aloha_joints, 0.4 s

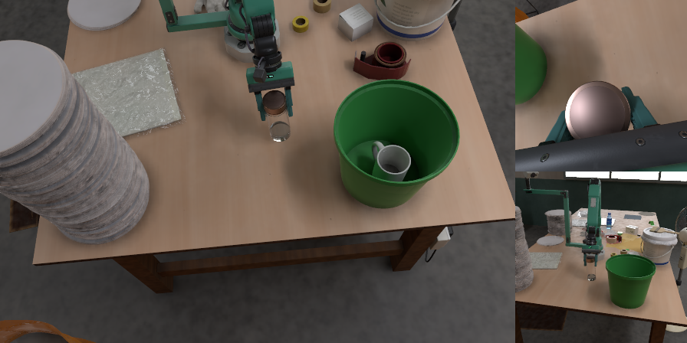R joints -7 -2 146 4 -172, 354 46 115, 53 7 -85, 1 -100 -8, 58. Camera 1012 26 1082, -46 -4 -89, 7 99 -8
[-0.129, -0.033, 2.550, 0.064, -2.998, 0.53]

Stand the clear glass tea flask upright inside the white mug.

[-0.144, -0.111, 2.502, 0.191, -2.990, 0.44]
